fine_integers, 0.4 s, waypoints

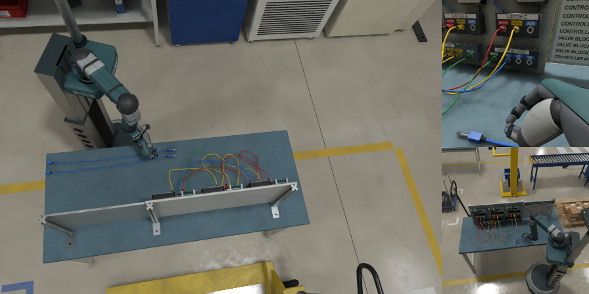R 446 -228 954, 61 16 -78, 26 -96 1, 0, tips 14 40 121, 19 53 124, 7 43 69. Base. Camera 748 -864 2802, 3 38 -92, 98 19 11
44615,-22790,95412,-28617,-3886,-10199,0,1441,4023,12091,1879,5308,12385,669,4336,6861,0,0,0

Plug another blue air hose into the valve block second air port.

50861,-20368,89376,-28201,-5893,-10054,1119,1427,2895,12331,1531,6530,12539,569,4347,7411,1,0,0
